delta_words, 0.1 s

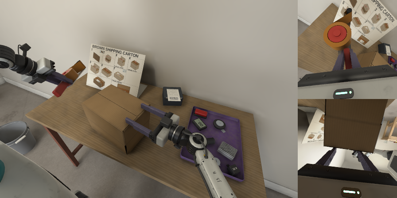R -40 436 391, -82 6 57, -57 0 -82, 90. L -400 423 577, 33 78 53, 87 -47 14, 22. Base. Camera 642, 2 67 74, 100 -3 0

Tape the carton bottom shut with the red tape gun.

R right 2 down 17 tipnear 1 tipright 2 L right 43 up 45 near 20 tipnear 6 ccw 13 tipright 14 close 22 B500500500
